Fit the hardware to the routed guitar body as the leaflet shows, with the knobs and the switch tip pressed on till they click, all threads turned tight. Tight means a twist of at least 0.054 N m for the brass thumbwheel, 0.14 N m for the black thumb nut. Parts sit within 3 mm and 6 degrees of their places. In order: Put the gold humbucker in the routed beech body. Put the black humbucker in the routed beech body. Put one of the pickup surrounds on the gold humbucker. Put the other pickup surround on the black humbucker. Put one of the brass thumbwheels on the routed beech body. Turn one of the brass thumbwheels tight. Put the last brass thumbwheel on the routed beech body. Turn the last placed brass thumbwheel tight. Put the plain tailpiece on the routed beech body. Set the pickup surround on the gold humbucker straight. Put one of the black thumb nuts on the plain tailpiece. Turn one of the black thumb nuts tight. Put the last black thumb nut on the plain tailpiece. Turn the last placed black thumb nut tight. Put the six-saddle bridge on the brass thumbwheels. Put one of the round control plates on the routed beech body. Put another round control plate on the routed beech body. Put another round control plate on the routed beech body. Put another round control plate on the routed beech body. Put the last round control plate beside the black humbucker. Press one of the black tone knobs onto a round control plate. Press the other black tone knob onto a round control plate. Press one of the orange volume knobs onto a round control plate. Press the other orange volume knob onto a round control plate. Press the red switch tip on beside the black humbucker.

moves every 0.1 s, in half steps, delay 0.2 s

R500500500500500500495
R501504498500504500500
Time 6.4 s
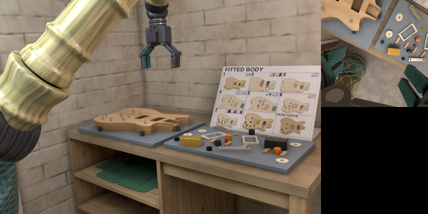C511 R498517530500600499586499449112e506440412

R506512494500512500488
R512526489500524500500
R520538484500536500483
R525550480500546500500e502500489
R530558476500554500479e502500489
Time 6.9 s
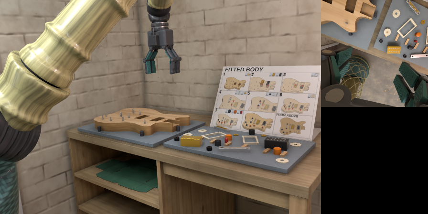C511 R501523528500600499576499435085e506440410

R532564473500560500500e499498490
R532564473500560500480e497496493
R534564474500560500500e495496497
R532564473500560500500e494494501
R531564475501560498500e492494504
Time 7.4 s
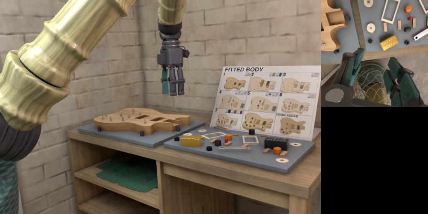C511 R510541521500600500530500405050e506440408

R531562475501560498500e492494509
R528556475500554500500e492494512
R526548479500546500500e494494513
R520538484500536500500e495498511
R511524490500524500500e496498509
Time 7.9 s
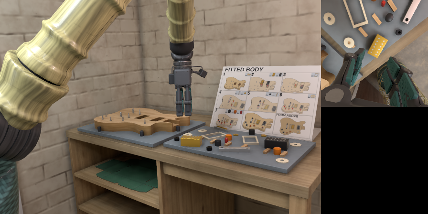C511 R518557514500600500477500403050e504438411

R506512494498512499500e498498506
Re498498503
hold
hold
hold
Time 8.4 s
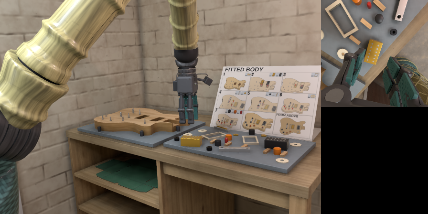C511 R520561512500600500466500406050e504438412

hold
hold
R497500501
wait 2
R499500502
R501512503
R503528502
R505546503
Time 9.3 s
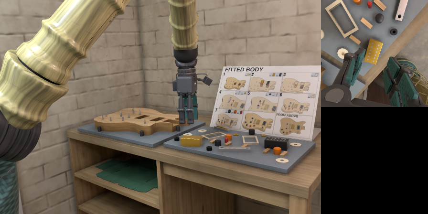C511 R520562513500600500466500406050e504438413

R505556503e518522524
R503554502
R503542502503502499500
R502530501
R497522501500500500500
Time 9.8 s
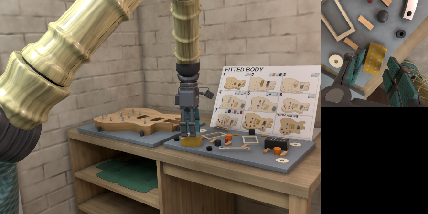C511 R522575514500600500466500406050e507443420

R497512501
hold
R500498500
hold
R500500500500500500460
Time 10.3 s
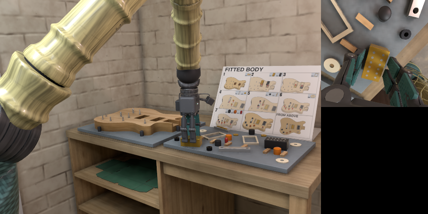C511 R522578514500600500466500406050e508444421

R500500500500500500460
R498500499500500500460
R497500501500500500490
R499498502500500500490
R499498502500500500490
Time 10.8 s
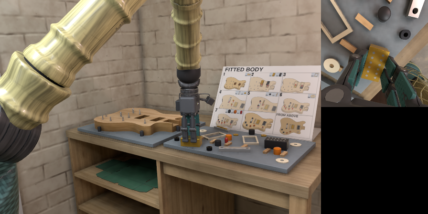C511 R522578513500600500466500406038e508444421

hold
hold
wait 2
R500484500e500498488
R500466500e496492481
R497444501e489482473
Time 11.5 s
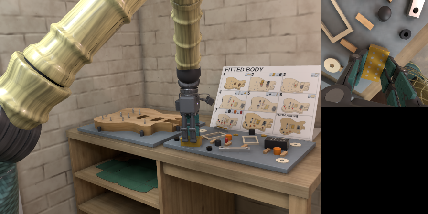C511 R522577514500600500466500406038e508444421

R493426507500498500500e484478473
R482424527500490500500e484482487
R469436547502482501500e489490510
R461460567502472501500e497504534
R452482581502464501500e504516553
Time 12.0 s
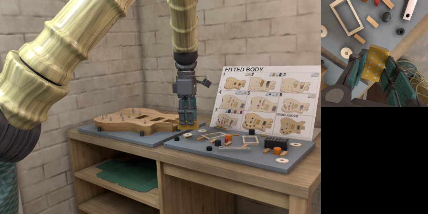C511 R518560519499600501473501404038e504439417

R449494589503460502500
R445498591504460505500
R442498591504462505500e503528572
R444500593503462502500e501530572
R446500594503460502500e497530574
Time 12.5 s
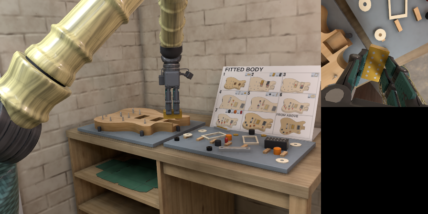C511 R504557543496600501509502400038e504445435

R446500594505460503500e492532574
R444498593505462503500e489534574
R444498593505462503500e486536577
R444498593503460502500e483538577
R445500591503460502500
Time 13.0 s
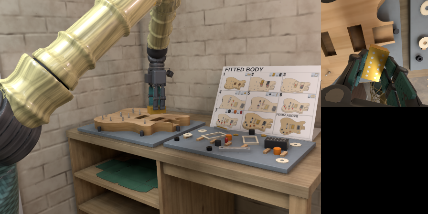C511 R489557569493600502544505411038e501454456

R450502584505462503500
R455502573505464503500
R463504560503470502500
R471506548502478501500e487530542
R481510533502490501500
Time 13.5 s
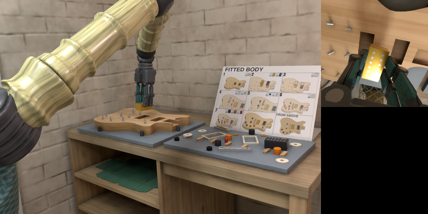C511 R475558590489599501572508431038e495464475

R487512520
R495506508
hold
hold
R500500500
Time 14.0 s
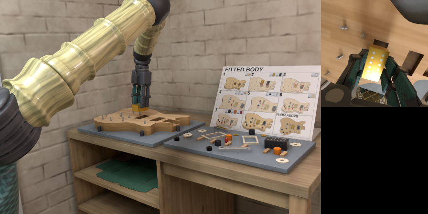C511 R472560595489599501575509435038e493468480

hold
hold
R500510500
R503520502
R505528503
R505528503499500497500
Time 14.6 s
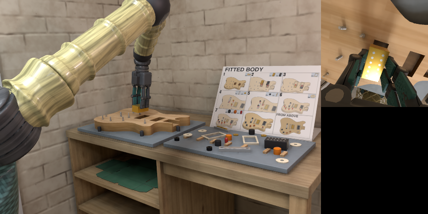C511 R473563596489599501575509435038e493469481

R502520501
R499508502
R503502499
R507502500
R503502499501500496500
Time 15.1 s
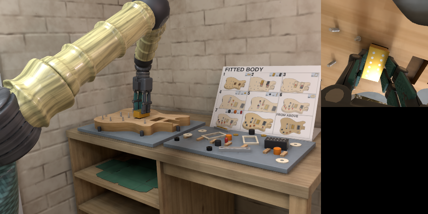C511 R474568596490600501575508435038e493470483

R497502501499500490500e486492507
R494504501498500484500
R494508501497500486500
R496514499498500492500
R497520501
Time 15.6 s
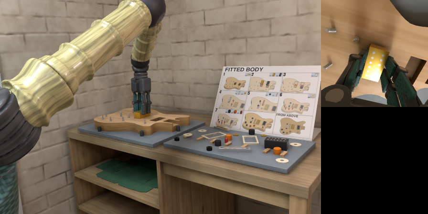C511 R473569596500600500576500435038e488468485

R500514500
R498506499
R497502501
hold
hold
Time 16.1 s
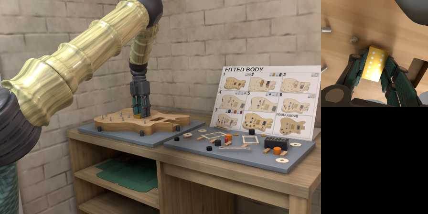C511 R473572596500600500576500435038e488469486

R500502500500500500510
R500502500501500498509
hold
hold
hold
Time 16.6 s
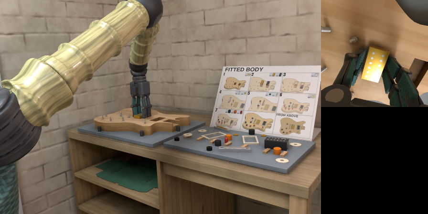C511 R473573596501600500576499435047e488469486

hold
R498486499
R501470498e505492489
R509454489
R525452476499504502500
R547464457499516502500
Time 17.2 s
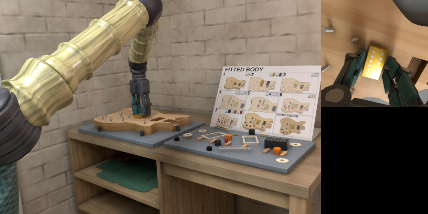C511 R473569596501600500576499435047e489466484

R564484442500526500500e534474444
R576494435500530500500e542478436
R578498432500528500500e540482435
R577498431500528500500e537484436
R577500431500528500500e534486436
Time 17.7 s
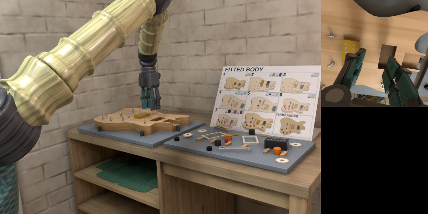C511 R489562582500600500562500421047e498460468

R578498432500526500500e531486439
R577500431497526501500e530488440
R577500431497526501500e530492440
R578500432500526500503e528492439
R577498431500528500500e523492439
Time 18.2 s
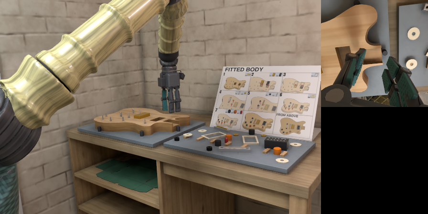C511 R511562563500600500539500408047e507456450

R577498431498528499500e522496440
R577500431498526499500e523498443
R578500432498526499500e520500444
R578498432498526499500e519500445
R577500431500526500500e519502445
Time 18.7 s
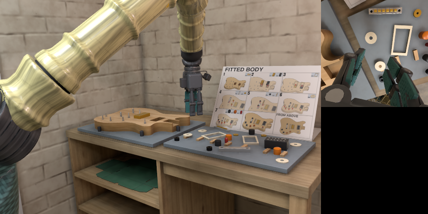C511 R533562544500600500514500401050e514455433

R575498432500528500500e516502446
R577500431498528499500e514506449
R577498431498526499500e513506451
R577500431500526500500e514508454
R578498432500528500500e512508456
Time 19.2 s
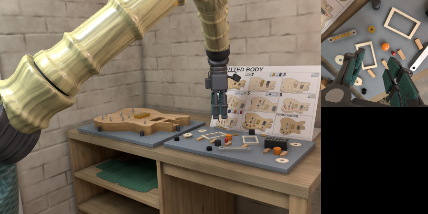C511 R555562525500600500488500401050e519457418

R577500431498528499500e513510458
R575500432498526499500e512510460
R574500434498526499500e511512464
R569506438498528499500e510512471
R562514445500528500500e510514478
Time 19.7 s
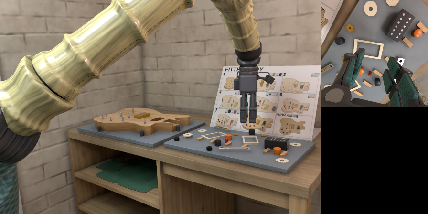C511 R577562505500600500463500407050e523460406

R550524456500520500500e510516485
R536532466e511520490
R519530482499502497500e509516497
R507526493e506510502
R498514499e503504502
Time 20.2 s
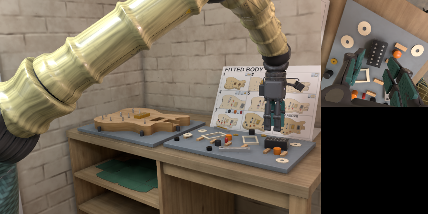C511 R591569493499600500448500415050e526465402

hold
R497496501500500500500
hold
R499500502
R497508501
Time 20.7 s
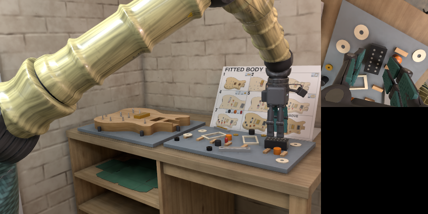C511 R591571492500600500448500415050e527466402

R496516499
R496522499
R496522499
R498520499
R498516499
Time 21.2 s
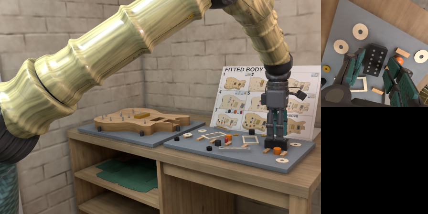C511 R591575492500600500448500415050e527467403

R497508501
hold
R499498502
hold
R498498499500500500460
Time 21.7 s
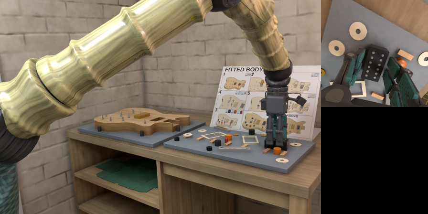C511 R591578492500600500448500415050e528468404

R498498499500500500460
R497498501500500500460
R499498502500500500490
R499498502500500500490
R497498501500500500490
hold
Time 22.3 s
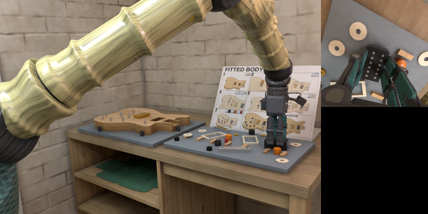C511 R591578492500600500448500415038e528468404

hold
R500498500
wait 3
R497486501e500500493
R497470501e497494491
R497446501e489482491
R492430504500498500500e485474490
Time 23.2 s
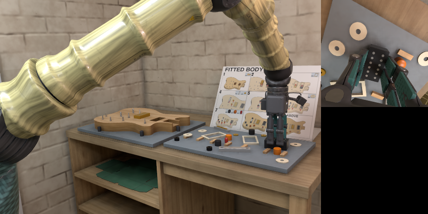C511 R591577492500600500448500415038e527467403

R477424521500492500500e483470496
R460432536500486500500e481470507
R443454551500478500500e485476516
R432476560501470503500e490486522
R426492566501468503500e493492529
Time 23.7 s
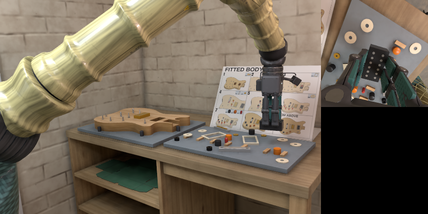C511 R585560498500600501455501411038e523460403

R425498568503468502500e494494532
R422498568503468502500e492494533
R422496568503470502500e494496539
R422498568502470501500e493498541
R423498569502470501500e493498543
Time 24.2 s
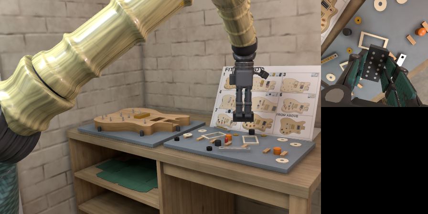C511 R564558516498600501483501401038e520458413

R425498568502468504500e492500545
R425498568502468504500e491500547
R422498568503470502500e490502548
R422498568503470502500e489502550
R423498567503470502500e488504552
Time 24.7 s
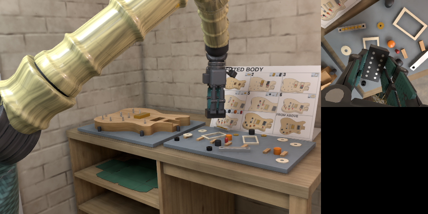C511 R543558535495600502513502401038e518457426

R425496568503470502500e485504555
R425498568502468501500e484508557
R423498569502468501500e483510558
R423498569503470502500e482510560
R425498568503470502500e480510559
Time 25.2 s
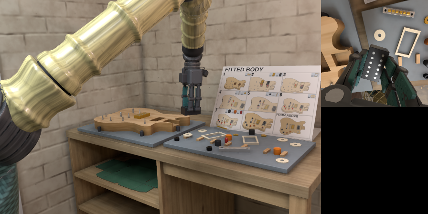C511 R522558554493600501542504409038e513459442

R423500567503468502500e479512561
R426500566503468502500e478516560
R436504558503468502500e481518555
R445512548502470501500e485520548
R456518538502482501500
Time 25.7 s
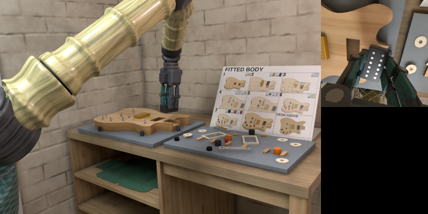C511 R501558572491600501567507426038e507463459

R466528530502492501500
R478526519
R490522508
R497512501
hold
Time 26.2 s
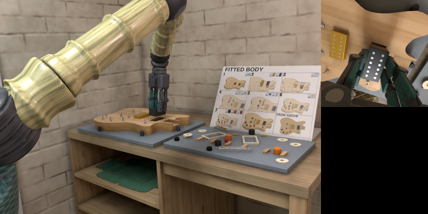C511 R492565581490599501576508435038e504466467

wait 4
R500498500
hold
R501498498
hold
hold
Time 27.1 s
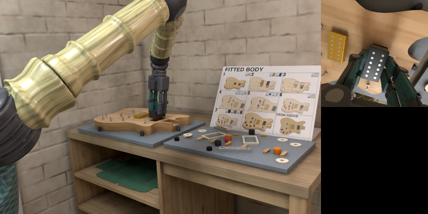C511 R492566580490599501576508435038e504467467

R497502501
R497508501499500502500
R498510499
R501506498
R503502499
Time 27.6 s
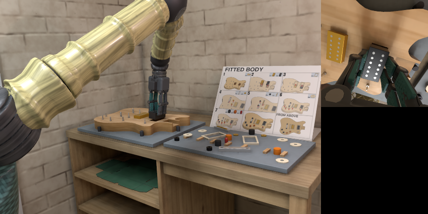C511 R492568580489599500575508435038e504467467

R504500501
R502502501499500494500
R497504501499500487500
R494506501498500484500
R496506499499500487500e483490511
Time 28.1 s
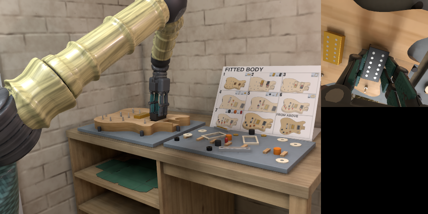C511 R492568580494600500576505435038e502466469

R497512501500500493500
R498518499
R498516499
R498508499
hold
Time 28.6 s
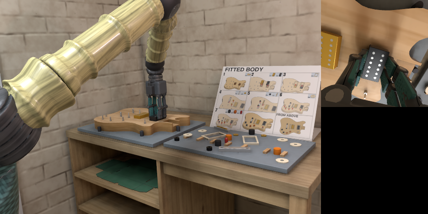C511 R492572580500600500576500435038e500465471

R499500502
hold
hold
R498500499500500500510
R498500499500500500509
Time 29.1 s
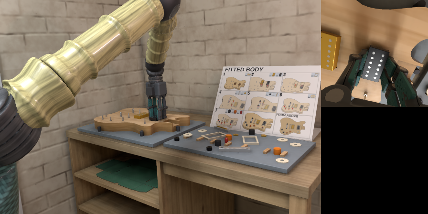C511 R491573581499600499576500435038e500466471

hold
R500500500
hold
hold
R500486500
R501470498
